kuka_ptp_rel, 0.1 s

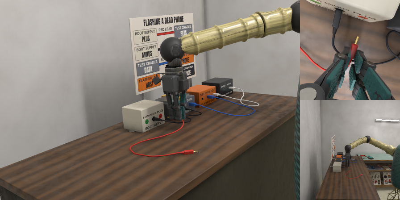R joints 110 42 70 106 -77 -81 53, 725 -156 53, -1 0 -100, 11 -99 0, 10. Torso joints 624. Base. Camera -106 685 400, 74 -63 -24, -67 -74 -8

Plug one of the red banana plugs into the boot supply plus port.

GRIP(0.0)
